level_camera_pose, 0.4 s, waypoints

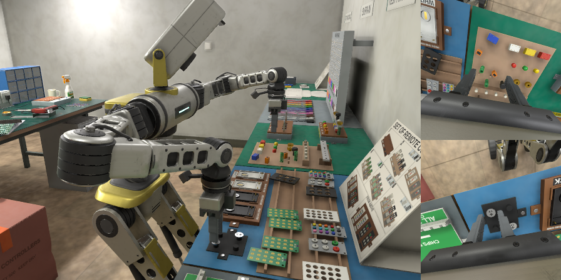R 9 457 687, 0 100 0, 28 0 96, 30. L 257 355 1280, 0 100 0, 25 0 97, 63. Base. Camera 1300, 0 30 95, 100 1 0
R502614422500600500528500596030 L564589570500600500525500597063 B500500500

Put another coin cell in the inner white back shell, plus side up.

R502619422500600500527500596030
